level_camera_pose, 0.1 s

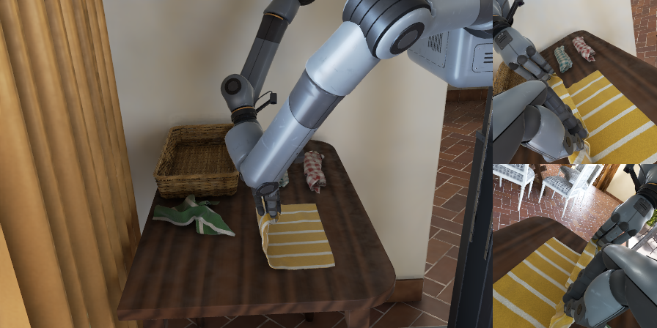R 25 519 1137, 16 99 0, 13 -2 -99, 0, tips 16 35 122, 23 44 122, 6 48 125, -13 47 121. L 39 521 950, 17 98 -1, 0 -1 -100, 0, tips 13 -37 124, 23 -45 123, 6 -50 125, -13 -48 121. Base. Camera 648, -2 40 92, 100 4 0
R506630534516599500513498401000t500500500i500500500m500500500r500500500 L510630488517598499500499400000t500500500i500500500m500500500r500500500 B500500500

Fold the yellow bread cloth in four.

R511631536513599500512499401000t503517494i499492497m500494497r500501500 L514631489515599500500500400000t509467485i498515493m500512494
